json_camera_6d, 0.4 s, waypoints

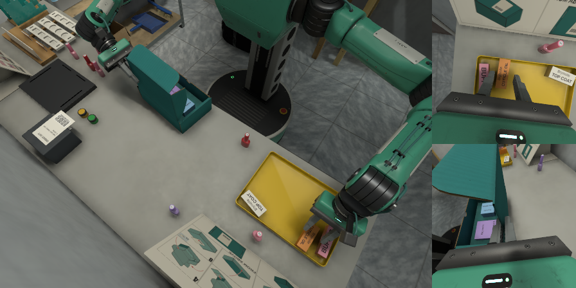R -266 -223 811, 65 73 22, -65 68 -34, 6. L 264 232 629, -24 68 69, -77 -57 29, 40. Base. Camera 752, -1 -46 -89
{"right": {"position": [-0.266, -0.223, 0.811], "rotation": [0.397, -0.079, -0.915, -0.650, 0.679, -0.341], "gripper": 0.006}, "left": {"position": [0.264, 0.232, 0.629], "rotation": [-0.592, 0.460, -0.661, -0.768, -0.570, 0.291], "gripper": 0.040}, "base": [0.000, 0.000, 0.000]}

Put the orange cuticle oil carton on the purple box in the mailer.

{"right": {"position": [-0.266, -0.222, 0.811], "rotation": [0.396, -0.079, -0.915, -0.650, 0.679, -0.340], "gripper": 0.000}, "left": {"position": [0.264, 0.256, 0.673], "rotation": [-0.588, 0.466, -0.661, -0.772, -0.566, 0.288], "gripper": 0.024}, "base": [0.000, 0.000, 0.000]}
